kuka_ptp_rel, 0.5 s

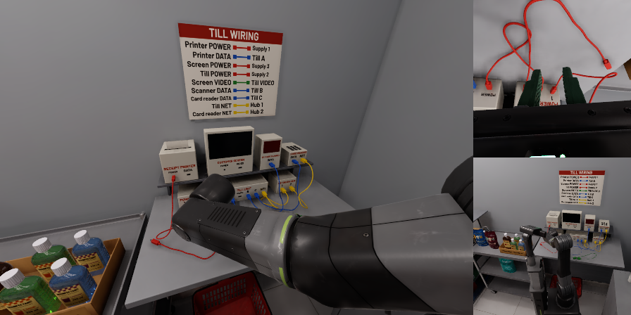R joints -113 10 99 -13 42 25, -35 464 1015, -5 50 -86, -99 -10 0, 28. Torso joints 350. Base. Head 60 24. Camera -124 80 1426, 46 79 -41, 86 -51 0

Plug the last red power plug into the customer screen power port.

PTP_REL {A1 -10.71, A2 6.54, A3 -4.76, A4 1.11, A5 -2.22, A6 -3.26}
